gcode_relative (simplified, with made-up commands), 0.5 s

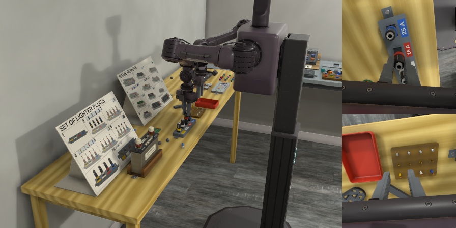R 409 -298 903, 0 0 -100, 2 100 0, 32. L 403 -63 881, 0 1 -100, -94 33 0, 18. Base. Camera -217 1651 1661, 35 -85 -40, -92 -39 1

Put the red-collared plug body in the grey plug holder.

T1 G91 G1 X0.1 Y0.3 Z0.0
T2 G91 G1 X-0.3 Y-0.4 Z-2.1 A0.0 B0.0 C0.0 S12.7
